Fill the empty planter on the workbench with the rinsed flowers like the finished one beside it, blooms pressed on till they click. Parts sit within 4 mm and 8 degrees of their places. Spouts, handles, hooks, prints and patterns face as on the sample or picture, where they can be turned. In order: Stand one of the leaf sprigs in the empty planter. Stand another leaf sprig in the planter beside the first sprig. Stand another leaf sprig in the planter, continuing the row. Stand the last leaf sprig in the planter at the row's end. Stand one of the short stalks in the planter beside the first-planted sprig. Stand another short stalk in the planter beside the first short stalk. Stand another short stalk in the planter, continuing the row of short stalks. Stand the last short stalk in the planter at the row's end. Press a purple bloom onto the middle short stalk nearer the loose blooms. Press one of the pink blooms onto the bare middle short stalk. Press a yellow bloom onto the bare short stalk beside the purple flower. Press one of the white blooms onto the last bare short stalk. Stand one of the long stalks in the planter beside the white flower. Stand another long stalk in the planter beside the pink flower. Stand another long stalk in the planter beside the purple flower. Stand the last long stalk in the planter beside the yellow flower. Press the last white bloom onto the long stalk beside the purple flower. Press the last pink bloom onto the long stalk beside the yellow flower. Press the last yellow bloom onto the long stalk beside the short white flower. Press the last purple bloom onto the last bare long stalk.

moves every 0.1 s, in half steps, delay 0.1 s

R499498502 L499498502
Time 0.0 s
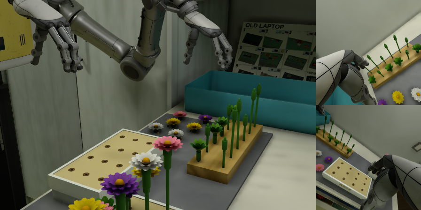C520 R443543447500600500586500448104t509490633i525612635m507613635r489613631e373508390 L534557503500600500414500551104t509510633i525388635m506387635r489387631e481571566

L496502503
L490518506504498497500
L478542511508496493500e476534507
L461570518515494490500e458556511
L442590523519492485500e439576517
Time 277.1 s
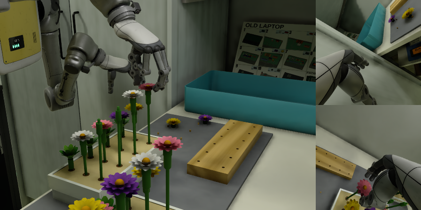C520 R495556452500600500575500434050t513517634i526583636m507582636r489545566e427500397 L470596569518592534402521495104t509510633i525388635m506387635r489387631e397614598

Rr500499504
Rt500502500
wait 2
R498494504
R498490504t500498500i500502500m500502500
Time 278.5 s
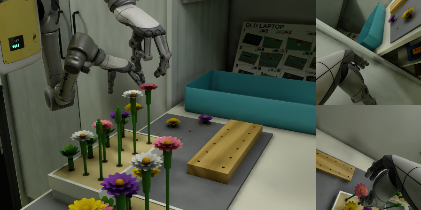C520 R496547455500600500575500434051t513518634i526584636m507585636r489544571e429496399 L470596568518592534402521495104t509510633i525388635m506387635r489387631e397614598

R526550591498494499500t500499500
R525556588498494499500
R522560587500494500500
R521562584501494498500
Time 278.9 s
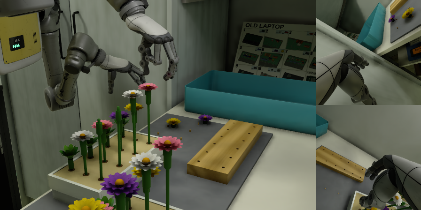C520 R501556472500600500578500437054t513516634i526586636m507586636r489544571e443501410 L471596569518592534402521495104t509510633i525388635m506387635r489387631e397614598

R520564581501494498500
R521566579500494500500
R521568579500496500500
R520570577501496498500
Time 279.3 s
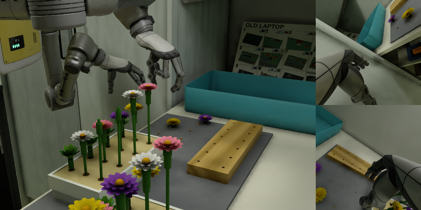C520 R506572490499600499580500441054t513516634i526586636m507586636r489544571e457511427 L470596569518592534402521495104t509510633i525388635m506387635r489387631e397614598

R519570574501494498500
R517568570501494498500
R515562560501496498500
R513554548501496498500
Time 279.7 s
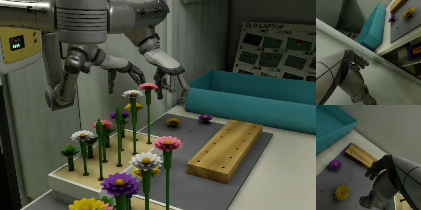C520 R510585504499600499582500443054t513516634i526586636m507586636r489544571e462518438 L470596569518592534402521495104t509510633i525388635m506387635r489387631e397614598

R508542532
R504532518
R500518509
R498508504e499514502
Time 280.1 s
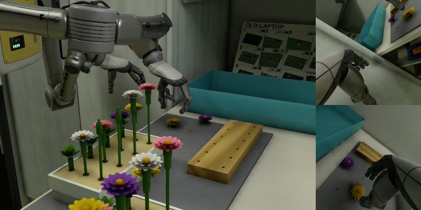C520 R512594512500600500583500445054t513516634i526586636m507586636r489544571e464524445 L470596569518592534402521495104t509510633i525388635m506387635r489387631e397614598

Re498510499
hold
hold
hold
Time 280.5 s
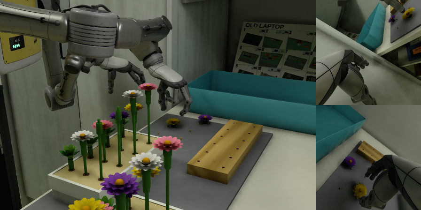C520 R513595512500600500583500445054t513516634i526586636m507586636r489544571e464526446 L470596569518592534402521495104t509510633i525388635m506387635r489387631e397613598

hold
hold
R499498497
R497498496
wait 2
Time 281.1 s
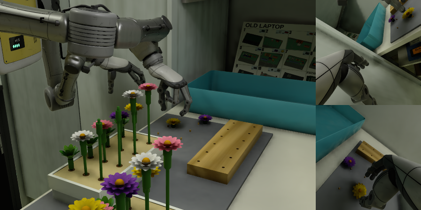C520 R512595512500600500583500445054t513516634i526586636m507586636r489544571e464526445 L470596569518592534402521495104t509510633i525388635m506387635r489387631e397613598

hold
R498510499
R498522499
R498532499
R498532499
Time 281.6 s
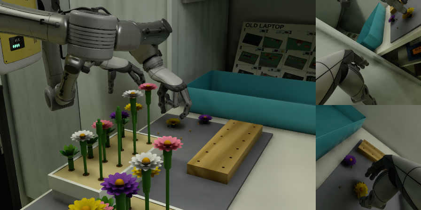C520 R512599512500600500583500445054t513516634i526586636m507586636r489544571e464527445 L470596569518592534402521495104t509510633i525388635m506387635r489387631e397614598

R498526499
R497518501
R497510501
hold
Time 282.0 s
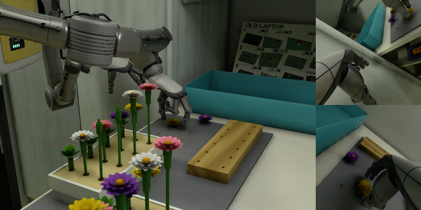C520 R512604512500600500583500445054t513516634i526586636m507586636r489544571e464530446 L470596569518592534402521495104t509510633i525388635m506387635r489387631e397613598

hold
Rt500502500i500498500m500497500
Rt501505500i500495500m500494500
Ri500495500
Rt501505500i500494500m500494500
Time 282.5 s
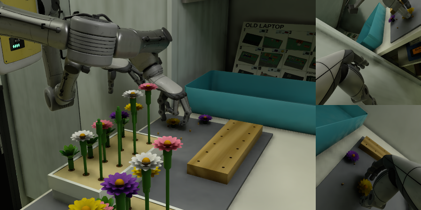C520 R512604512500600500583500445047t513519634i526582636m507582636r489544571e464531446 L470596569518592534402521495104t509510633i525388635m506387635r489387631e397614598

Rt501504500i500494500m500494500
Rt501504500i500494500m500494500
Rt500499500i500494500m500494500
Rt500503500i500498500m500498499
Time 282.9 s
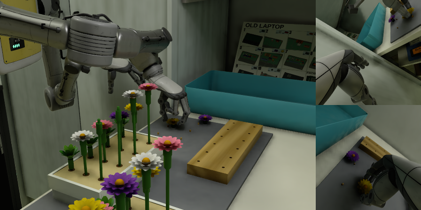C520 R512604512500600500583500445039t514522634i526577636m507577636r489544571e464531446 L470596569518592534402521495104t509510633i525388635m506387635r489387631e397613598

Rt501509498i499498499m500497498r500500498
Rt501510498r500500497
Rt501510498i500496499m500496499r500500497
Rt501508499i500495499r500500497
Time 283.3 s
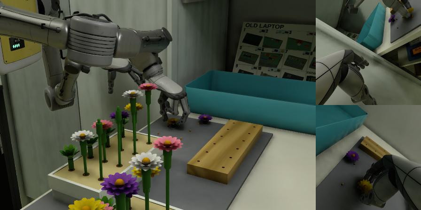C520 R513604512500600500583500445037t514523634i525576635m507576635r489544569e464531446 L470596569518592534402521495104t509510633i525388635m506387635r489387631e397614598

Rt500507499m499495499r500500497
Rt500507499r500500497
hold
R498494499t500508499m500496499r500501497
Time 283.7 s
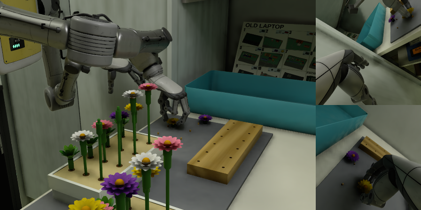C520 R512604512500600500583500445035t514524634i526575635m507575635r489544565e464531446 L470596569518592534402521495104t509510633i525388635m506387635r489387631e397614598

R498482499
R498466499
R496448498t500507499r500501499
R496434495t500507499
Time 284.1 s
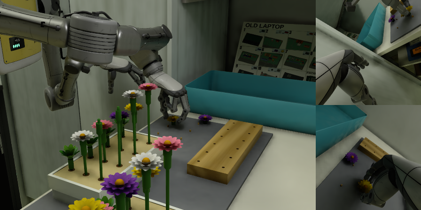C520 R512600511500600500583500445034t514525634i526574635m507574635r489545563e464527445 L470596569518592534402521495104t509510633i525388635m506387635r489387631e397614598

R493420487t500506499e498458478
R489412478t500506499e494454469
R485404465t499506499e488446459
R480402453t499507499m500496499e482444449
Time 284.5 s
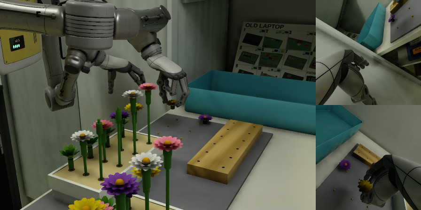C520 R511586509500600500583500445033t514525634i526574635m507574635r489546562e464520441 L470596569518592534402521495104t509510633i525388635m506387635r489387631e397614598

R474408438499502502500t499507499i500497500
R470416429t499507499
R467424421t499507499
R464430415500502500500t499507499
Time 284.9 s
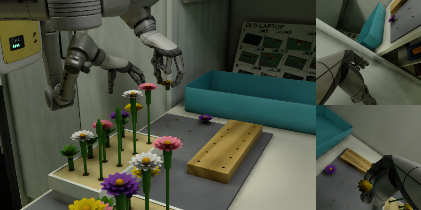C520 R507567497500600500583500444032t514525634i526573636m507574635r489546562e458508429 L470596569518592534402521495104t509510633i525388635m506387635r489387631e397613598

R462438409t499506499
R462446407499502502500t499506499i500497499
R461450404499502502500t499507499i500496499m500495499
R459456403t499507498
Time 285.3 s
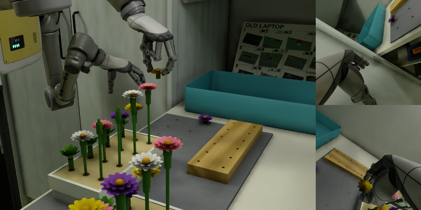C520 R499553477501600500582500443031t514526634i526573635m507573635r489546562e442498409 L470596569518592534402521495104t509510633i525388635m506387635r489387631e397613598

R458462400499502502500t499508498
R458466400499504502500t499508499
R458470400t499507499
R458474400500502500500t499507499
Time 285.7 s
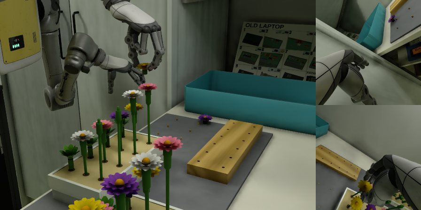C520 R492546458500600500581500442031t515526634i526572635m507573636r489546562e427494398 L470596569518592534402521495104t509510633i525388635m506387635r489387631e397614598

R457480398500502500500t499507499
R457482398t498507499
R457488398499502502500t498507499
R458492400499504502500t498507498
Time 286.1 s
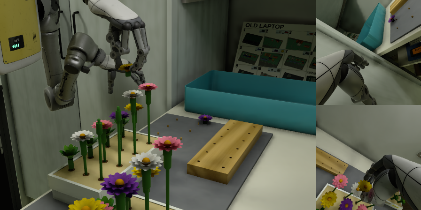C520 R483542437500600500581500441030t514526634i526572635m507573636r489546562e404492387 L470596568518592534402521495104t509510633i525388635m506387635r489387631e397614598

R462498407t498507498
R465506418t498507498
R471512432498502499500t498507499
R477516449t498507499
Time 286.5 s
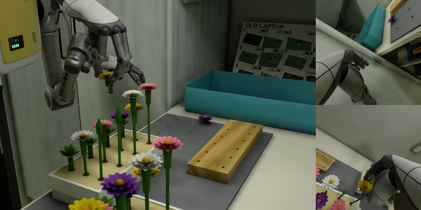C520 R476542417500600500580501440030t515526634i526572635m507572636r489546562e383489383 L470596568518592534402521495104t509510633i525388635m506387635r489387631e397613598

R485518469t498507499
R492518485t498507499
R496512495t498507498
Rt498507498
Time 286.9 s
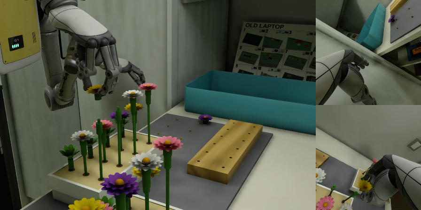C520 R472546409500600500579500439030t515526634i526572635m507572636r489546562e375489383 L470596568518592534402521495104t509510633i525388635m506387635r489387631e397613598

Rt498507498
Rt498507499
Rt498507499
Rt497507499
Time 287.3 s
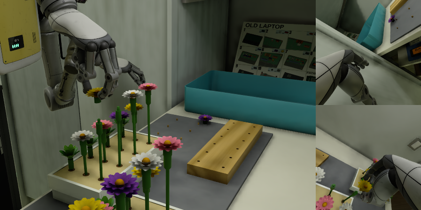C520 R472547408500600500579500439030t515526634i526572635m507572636r489546562e375489383 L470596569518592534402521495104t509510633i525388635m506387635r489387631e397613598

Rt497507499
Rt497507498
R499498506t497507498
Rt497507498
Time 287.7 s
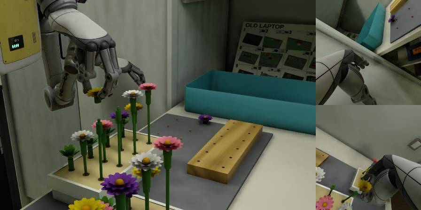C520 R472547408500600500579500439030t515526634i526572635m507572636r489546562e375489383 L470596568518592534402521495104t509510633i525388635m506387635r489387631e397613598

Rt497507499
Rt497507499
Rt497507499
Rt497507498
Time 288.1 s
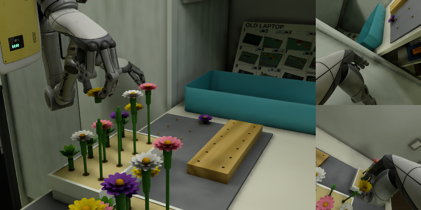C520 R472547409500600500579500439030t515526634i526572635m507572636r489546562e375489383 L470596568518592534402521495104t509510633i525388635m506387635r489387631e397613598

R498508504t497507498
R497526501t497507498
R497534501t497507499
R497528501t497507499
R499518502t497507499
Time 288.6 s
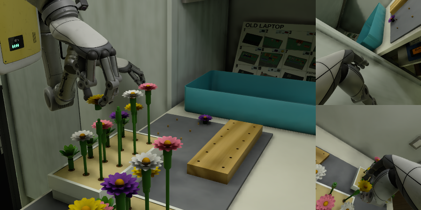C520 R472551409500600500579500439030t515526634i526572635m507572636r489546562e376490382 L470596569518592534402521495104t509510633i525388635m506387635r489387631e397613598

R498510504t497508498
R498504504t497508498i500498500m500497499
R499502502t497508498
R499504502t497509498
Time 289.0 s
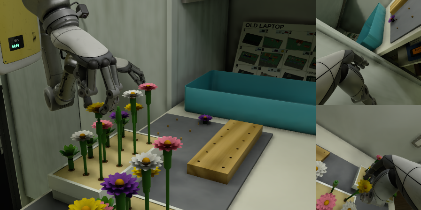C520 R472554409500600500579500439032t514524634i526573635m507573636r489546562e376491382 L470596568518592534402521495104t509510633i525388635m506387635r489387631e397613598

R497506501t497509498
R496506503t498509498i499496499
Rt498509498
Rt498510498
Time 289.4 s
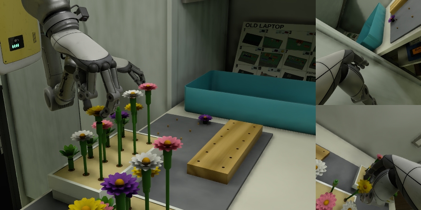C520 R472556408500600500579500439035t514523634i526574636m508574636r489546562e376491382 L470596568518592534402521495104t509510633i525388635m506387635r489387631e397613598

Rt498510498
Rt498511498
R497498505t499517497i499493499m499492498
R495498509t499524494i499489497m499489496
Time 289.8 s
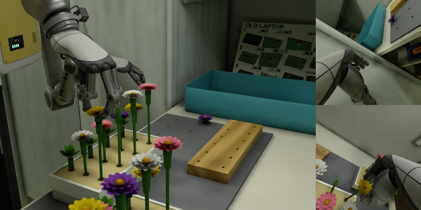C520 R472556409500600500579500439036t514522634i526575636m508575636r489546562e376491382 L470596569518592534402521495104t509510633i525388635m506387635r489387631e397613598

R492498511t500525494r500500499
R492500511t500524494i498488497m500488496r500501499
R494504506t500524494
R498508504t500524494r500501499
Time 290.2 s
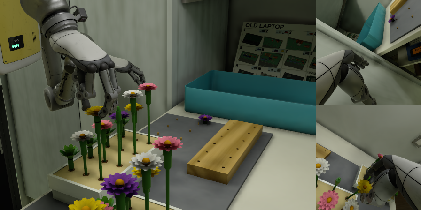C520 R471556410500600500579500439035t514523634i527574636m507574636r489546561e376491382 L470596569518592534402521495104t509510633i525388635m506387635r489387631e397613598

R498510504t500523494 L499500502
R498514504t500524494
R497518501t500524494
R498522499t500524494
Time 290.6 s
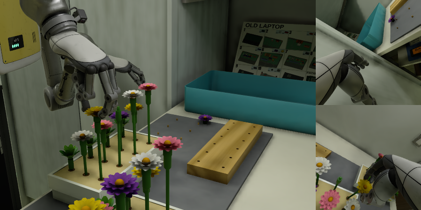C520 R471557411501600500579499439035t514523634i526574636m508574636r489547560e376491382 L470596569518592534402521495104t509510633i525388635m506387635r489387631e397613598

R498526499t502524495i498488497m499488496
R498530499t502524494
R498534499t502524494
R496536498t502524494
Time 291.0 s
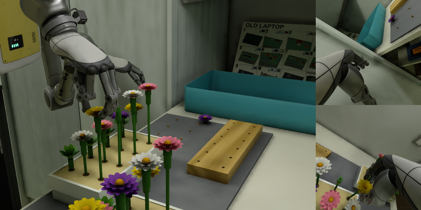C520 R471557411501600500579499439035t514522634i526574636m507574635r489547560e377492382 L470596569518592534402521495104t509510633i525388635m506387635r489387631e397613598

R499500497500500500500t502525495
R497500496t502525495 L501500498
R499504497500500500500t502525495
Rt502524495i498488497m499488496
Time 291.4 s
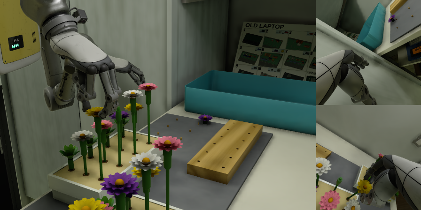C520 R472557410501600500579499439035t514522634i526574636m507574635r489547560e376492382 L470596569518592534402521495104t509510633i525388635m506387635r489387631e397614598

Rt502524495
Rt502524495
Rt502524494
R497504501t502524494
R495500502t502524494
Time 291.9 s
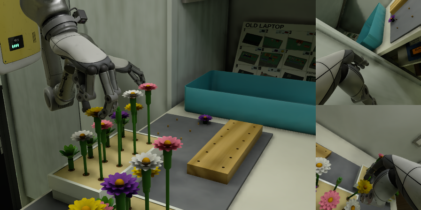C520 R471557410501600500579499439035t514522634i526574636m506573635r489547560e376492382 L470596569518592534402521495104t509510633i525388635m506387635r489387631e397614598

R495496502t501518496i499491498m500491497
Rt500506499i500497499m500497499
Rt500499500i500501500m500501500
hold
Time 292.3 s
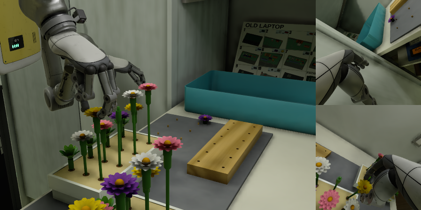C520 R471557410501600500579499439037t514521634i526574636m507574636r489547560e376491382 L470596568518592534402521495104t509510633i525388635m506387635r489387631e397614598

Ri500501500m500501500
Rt500499500i500501500m500501500
Rt500497500i500503500m500503500
Rt499495500i500504500m500504500
Rt500497500i500504500m500504500r500499502
Rt500501500m500503500r500498505
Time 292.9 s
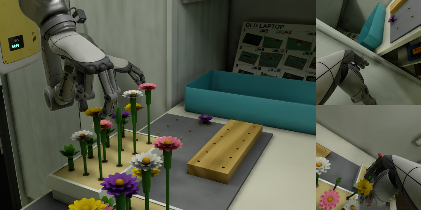C520 R471557410501600500579499439044t513518634i526578636m507578636r489547560e376491382 L470596568518592534402521495104t509510633i525388635m506387635r489387631e397613598

Rt501504500r500499506
Rr500499506
Rr500499505
Rr500498504
